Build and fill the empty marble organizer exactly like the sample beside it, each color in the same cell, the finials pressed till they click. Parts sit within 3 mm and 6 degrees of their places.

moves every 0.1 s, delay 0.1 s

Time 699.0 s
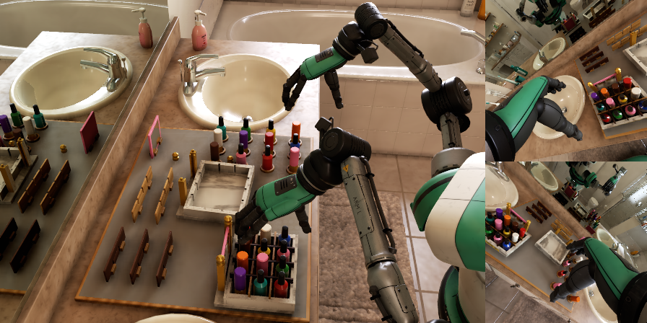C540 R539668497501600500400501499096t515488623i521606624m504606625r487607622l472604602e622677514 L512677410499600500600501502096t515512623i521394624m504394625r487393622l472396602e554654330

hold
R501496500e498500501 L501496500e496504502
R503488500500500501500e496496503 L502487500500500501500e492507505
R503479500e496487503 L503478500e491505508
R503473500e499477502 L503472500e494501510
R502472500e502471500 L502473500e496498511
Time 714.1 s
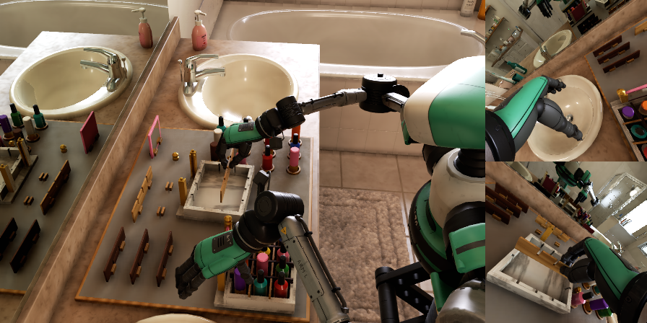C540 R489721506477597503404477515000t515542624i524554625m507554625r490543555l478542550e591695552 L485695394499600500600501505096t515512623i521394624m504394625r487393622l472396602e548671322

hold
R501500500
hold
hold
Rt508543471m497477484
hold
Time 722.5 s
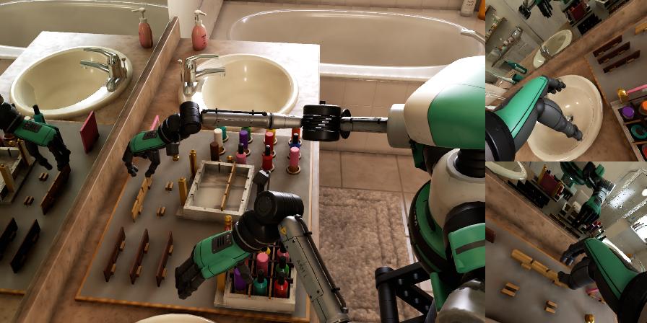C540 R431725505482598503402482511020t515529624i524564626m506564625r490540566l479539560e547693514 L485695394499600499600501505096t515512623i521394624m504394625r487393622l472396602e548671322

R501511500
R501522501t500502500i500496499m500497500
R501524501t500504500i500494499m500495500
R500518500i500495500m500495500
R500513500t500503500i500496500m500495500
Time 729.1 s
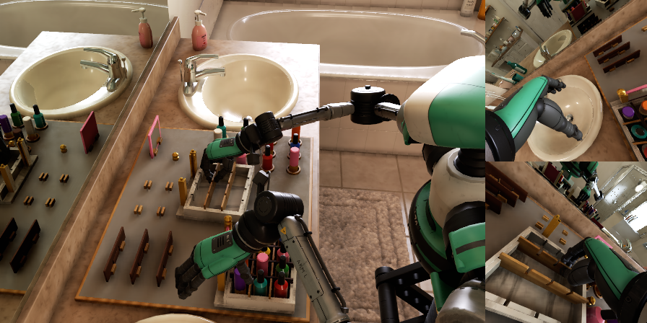C540 R478734508481598504403481515000t515540623i524552625m506552625r490543556l478542551e584702547 L485695394499600499600501505096t515512623i521394624m504394625r487393622l472396602e548671322

R500498500
R500496500
R500494500
R501494500
R501496500
hold
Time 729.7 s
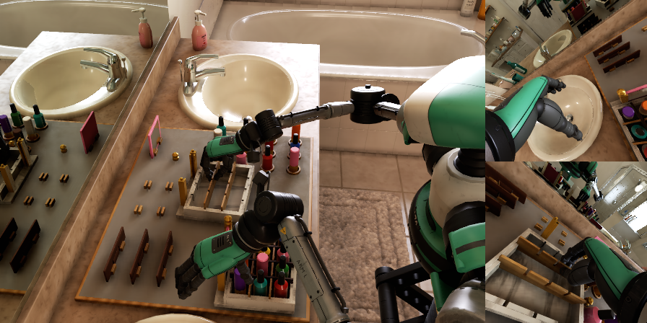C540 R479732508481598504403480515000t515540623i524552625m506552625r490543556l478542551e584701547 L485695394499600499600501505096t515512623i521394624m504394625r487393622l472396602e548671322

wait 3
R500502500
R500504500
R500505500500500499500
R500504500
R500502500
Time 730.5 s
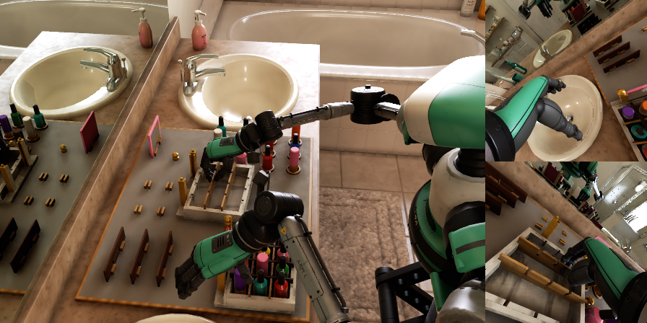C540 R479733508481598504403481515000t515540623i524552625m506552625r490543556l478542551e584702547 L485695394499600499600501505096t515512623i521394624m504394625r487393622l472396602e548671322

hold
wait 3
Rt501522490i497489495m499488493
Rt500501500i500499500m500499500
Rt500499500i500501500m501501500
Rt500499500i500502500m501501500
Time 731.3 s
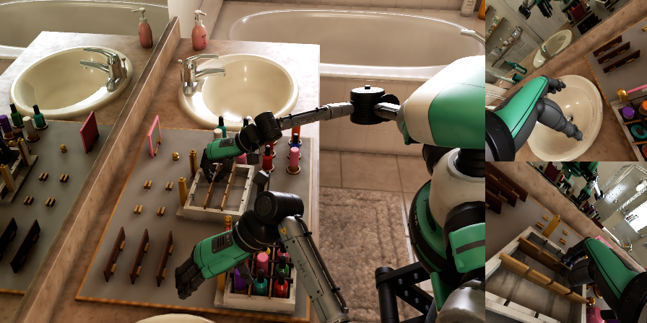C540 R478734508482598504403481515000t515538623i524553625m505553625r490543556l478542551e584702547 L485695394499600499600501505096t515512623i521394624m504394625r487393622l472396602e548671322

Rt500499499i500502499m500502499
Rt500498499i500502499m500502499
Rt500495500i500506500m500508500r500499504l501498502
Rt500495501m500506500l501497503
R500493500t500498502i500504501m500504501r500498507l500498505
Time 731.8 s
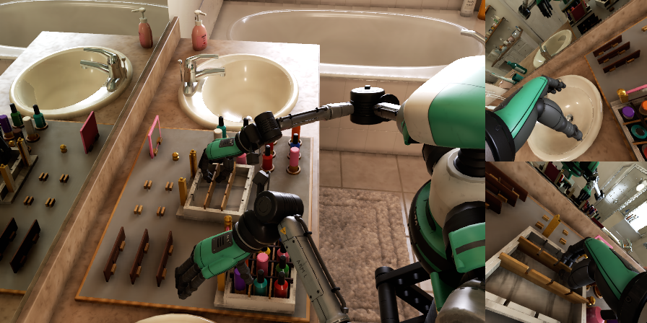C540 R478734508482598504403481515010t515534623i524558625m506559625r490542558l479540552e584702547 L485695394499600499600501505096t515512623i521394624m504394625r487393622l472396602e548671322

R500481500
R499468495t500498500i500504500m500503500r500501503l501500503
R495459488t500497500r500500502l501500502e483489496
R490461477500499500500r500500502
R483470464l500500502
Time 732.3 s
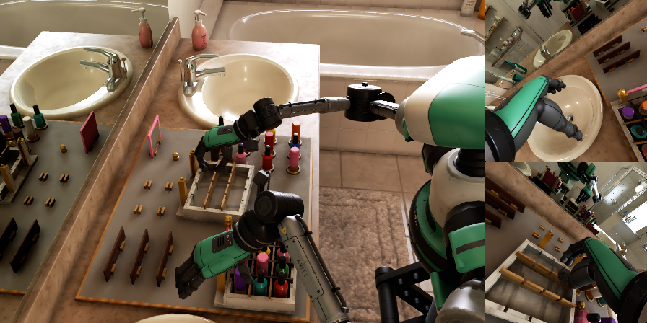C540 R477720505481598504403481515018t515530624i524564625m506563625r490541564l479539558e580699546 L485695394499600499600501505096t515512623i521394624m504394625r487393622l472396602e548671322

R479483454500499500500r500500501
R476493450500499500500
R476499450500499500500
R477501450
R477504450500499500500e471497463
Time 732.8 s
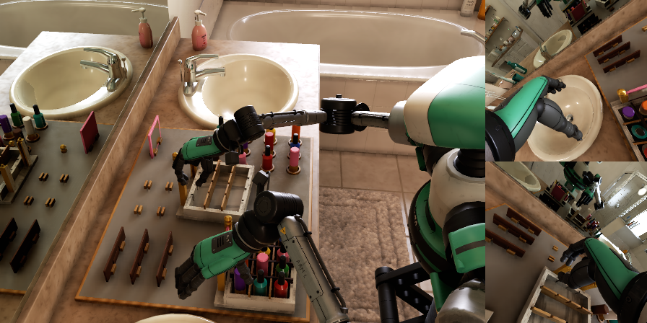C540 R466714480482598503403482513019t515529624i524564625m506564625r490541566l478539559e561699531 L485695394499600499600501505096t515512623i521394624m504394625r487393622l472396602e548671322

R477508450
R479513455500499501500
R482520462
R488523474
R494522487
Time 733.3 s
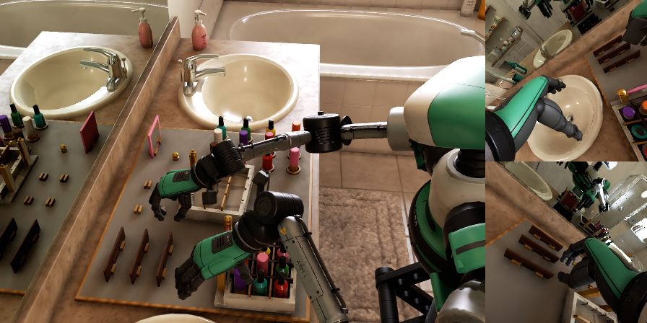C540 R455721457482598504402482512020t515529624i524564625m506564625r490541566l478539559e548699512 L485695394499600499600501505096t515512623i521394624m504394625r487393622l472396602e548671322

R498515496
R499507499
R500502500
hold
hold
hold
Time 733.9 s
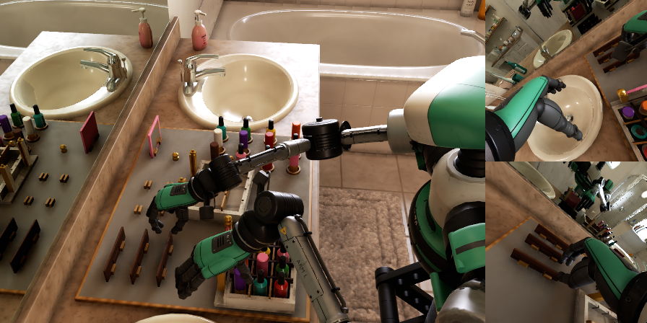C540 R454726455482598503403481512020t515529624i524564625m506564625r490541566l478539559e548701508 L485695394499600499600501505096t515512623i521394624m504394625r487393622l472396602e548671322

hold
R500510500500499500500
R499519500t500503500i500499500m500498500
R499522501t500505500i500496500m500496500
R499517500t500505500m500496500
R500513500t500505500i500496500m500496500e501502501
